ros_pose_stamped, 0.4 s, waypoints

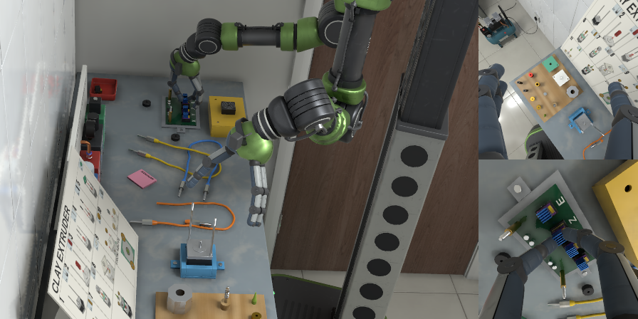R 518 -191 47, -4 -3 -100, -97 22 3, 20, tips 0 -9 146, 12 13 147, -12 44 147. L 249 584 364, 23 51 -83, 91 -42 0, 126, tips 0 75 145, 12 -74 147, -12 -74 147. Base. Camera 91 1661 1281, 10 -79 -60, -97 -21 12
right_pose: {position: {x: 0.5180, y: -0.1905, z: 0.0473}, orientation: {x: 0.623, y: -0.782, z: -0.001, w: 0.024}}
right_gripper: {position: 0.0203}
right_thumb: {thumb_x: 0.0000, thumb_y: -0.0088, thumb_z: 0.1465}
right_index: {index_x: 0.0115, index_y: 0.0133, index_z: 0.1474}
right_middle: {middle_x: -0.0115, middle_y: 0.0439, middle_z: 0.1468}
left_pose: {position: {x: 0.2490, y: 0.5837, z: 0.3641}, orientation: {x: -0.806, y: -0.515, z: -0.245, w: 0.157}}
left_gripper: {position: 0.1261}
left_thumb: {thumb_x: 0.0000, thumb_y: 0.0752, thumb_z: 0.1454}
left_index: {index_x: 0.0115, index_y: -0.0741, index_z: 0.1465}
left_middle: {middle_x: -0.0115, middle_y: -0.0741, middle_z: 0.1465}
base: {forward: 0.0000, left: 0.0000, turn_left: 0.000}

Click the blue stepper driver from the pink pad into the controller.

right_pose: {position: {x: 0.5183, y: -0.1905, z: 0.0420}, orientation: {x: 0.622, y: -0.783, z: -0.001, w: 0.028}}
right_gripper: {position: 0.0061}
right_thumb: {thumb_x: 0.0000, thumb_y: 0.0079, thumb_z: 0.1383}
right_index: {index_x: 0.0115, index_y: -0.0116, index_z: 0.1357}
right_middle: {middle_x: -0.0115, middle_y: 0.0440, middle_z: 0.1466}
left_pose: {position: {x: 0.2488, y: 0.5842, z: 0.3639}, orientation: {x: -0.806, y: -0.515, z: -0.245, w: 0.157}}
base: {forward: 0.0005, left: 0.0001, turn_left: 0.000}
